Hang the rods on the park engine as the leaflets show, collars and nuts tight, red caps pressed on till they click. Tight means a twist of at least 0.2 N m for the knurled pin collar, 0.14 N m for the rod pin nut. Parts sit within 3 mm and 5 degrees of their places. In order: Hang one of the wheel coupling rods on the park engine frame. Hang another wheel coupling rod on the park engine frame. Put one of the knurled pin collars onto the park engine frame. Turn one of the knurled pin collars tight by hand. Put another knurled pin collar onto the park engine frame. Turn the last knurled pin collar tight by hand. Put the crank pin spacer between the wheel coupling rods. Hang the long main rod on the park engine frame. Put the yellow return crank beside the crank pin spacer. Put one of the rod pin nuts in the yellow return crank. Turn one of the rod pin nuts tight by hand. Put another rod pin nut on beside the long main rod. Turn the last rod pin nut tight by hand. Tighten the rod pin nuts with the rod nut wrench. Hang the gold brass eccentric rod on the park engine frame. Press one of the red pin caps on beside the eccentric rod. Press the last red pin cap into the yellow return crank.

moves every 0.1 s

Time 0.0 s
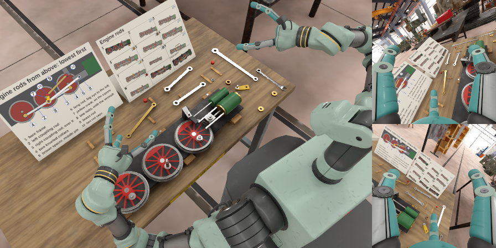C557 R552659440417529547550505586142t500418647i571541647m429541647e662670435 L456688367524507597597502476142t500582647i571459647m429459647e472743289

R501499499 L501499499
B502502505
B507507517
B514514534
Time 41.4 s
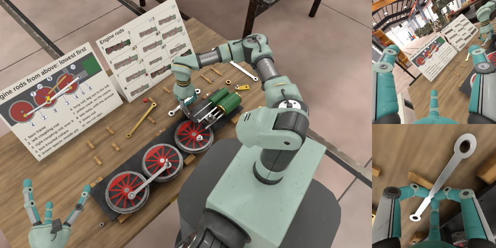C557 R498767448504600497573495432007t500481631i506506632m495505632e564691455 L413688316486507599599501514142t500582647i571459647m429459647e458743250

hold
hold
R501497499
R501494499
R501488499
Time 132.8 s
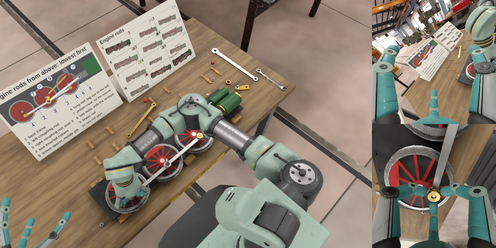C557 R452752338500600500554500416029t500477632i520511632m480510632e507687382 L403688303507507600600501493142t500582647i571459647m429459647e434743229

R501498500500427500500e497482500
R502498500500426500500
R502499500500426500500t500500501i501500501
R502499500500426500500
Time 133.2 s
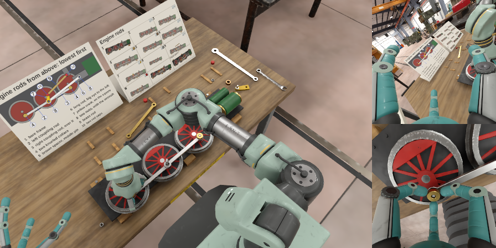C557 R452751338500600500599500484030t500477632i520511632m480511632e506680381 L403688303506507600600501493142t500582647i571459647m429459647e434743229

R501498500500427500500m500501500
R501498500500427500500
R502498500500427500500
R502499500500426500500
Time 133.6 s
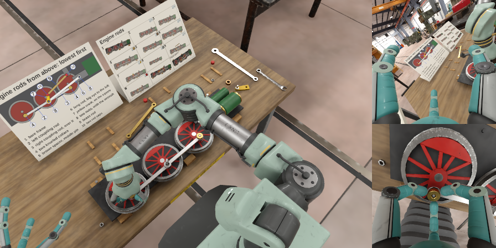C557 R452751338500600500579500561031t500477633i520511633m480512632e504674381 L403688303506507600600501493142t500582647i571459647m429459647e434743229

R502499500500426500500
R501499500499426500500
R501498500499427500500
R501498500500427500500e497491496
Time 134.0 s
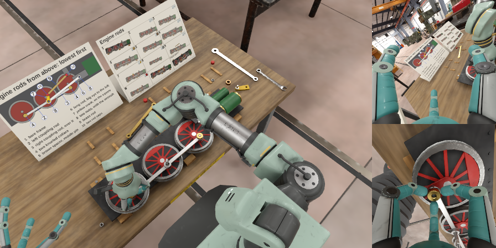C557 R452751338500600500508500600031t500477633i520511633m480512632e503669379 L403688303506507600600501493142t500582647i571459647m429459647e434743229

R501498500500426500500
R502499500500426500500
R502499500500426500500
R502499500500436500500t500505500i495498500m504498501
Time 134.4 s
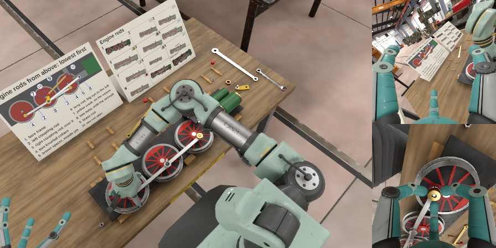C557 R452751338500600500439500580031t500477633i520511633m480512632e503665378 L403688303506507600600501493142t500582647i571459647m429459647e434743229

R501498500500454500500
R501499500500473500500t500505500i495498500m504497500
R501499500500487500500t500504500i500500499m505497500
Rt500499499m505497499
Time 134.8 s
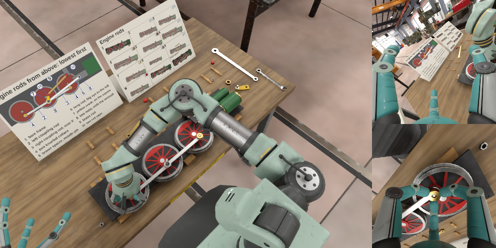C557 R452751337500600500412500547022t500482633i517511633m484509633e502663377 L403688303506507600600501493142t500582647i571459647m429459647e434743229

Rt500500498i497498498m502499498
Rt500502497i494496497m504498496
Rm503498497
R502498500500502500500t500504498i494496497m505497497
R502498500500512500500t500505498i494496497m506497497
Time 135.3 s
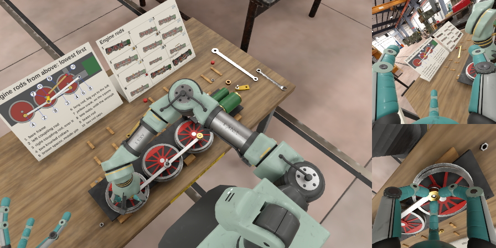C557 R451752338501600500412500547021t500481632i516509632m484509632e502663377 L403688303507507600600501493142t500582647i571459647m429459647e434743229

R502498500500525501500
R502498500500544501500
R502498500500559500500i493497496m505496496
R502499500500569500500
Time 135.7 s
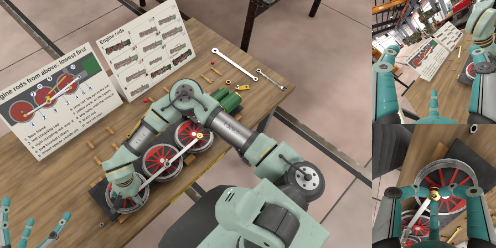C557 R452751338500600500438500578020t500482632i517508632m485509632e503665378 L403688303506507600600501493142t500582647i571459647m429459647e434743229

R502499500500573500500i492497496m505495496
R502499500500575500500i491497495
R502498500500576500500t500505497i490496495m507495495e503518505
R502498500500576500500t500506497i490496494m507495495 Le499500501
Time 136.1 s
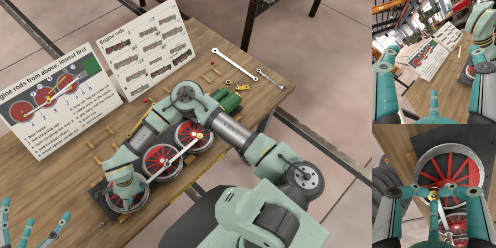C557 R452752338501600500516500599020t500482632i516509632m485508632e503669379 L403688303507507600600501493142t500582647i571459647m429459647e434743229

R502498500500576500500
R502499500500575501500
R502499500500575500500
R502499500500576500500
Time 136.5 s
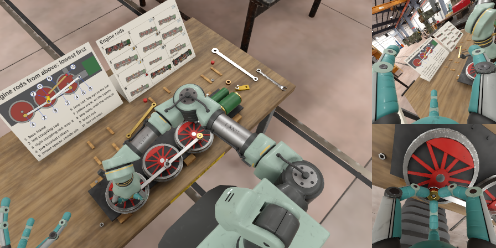C557 R452752338500600499584500554020t500481632i516509632m485508632e505675381 L403688303506507600600501493142t500582647i571459647m429459647e434743229

R502499500500576500500
R502499500500576500500
R502499500500576500500
R501499500500576500500
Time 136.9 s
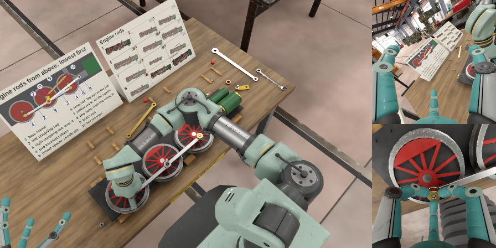C557 R452752338500600499596500471020t500481632i515509632m484508632e506681382 L403688303506507600600501493142t500582647i571459647m429459647e434743229

R501499500500575500500
R501499500500575500500
R501499500500575500500
R501499500500576500500
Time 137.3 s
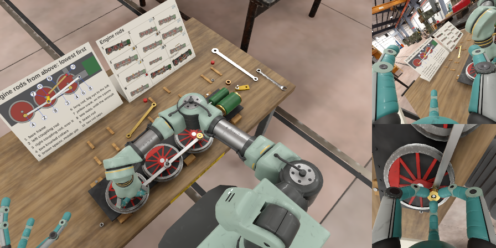C557 R452752338500600500551500414020t500482632i515509632m484508632e507687382 L403688303506507600600501493142t500582647i571459647m429459647e434743229

R501499500500572500500t500504498i494496496m506496496
R502499500500550500500t500501499i498499499m502498499
R502499500500524500500t500499500i501500500m499500500
R502498500500497500500t500498500i501501500m498501500
